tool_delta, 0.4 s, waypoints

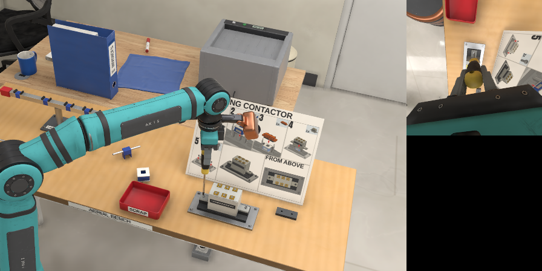R 67 1013 1150, 0 100 1, -3 -1 100, 31. Camera 1230, 4 63 78, 100 -6 0

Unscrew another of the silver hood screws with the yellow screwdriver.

R501499500501500624491
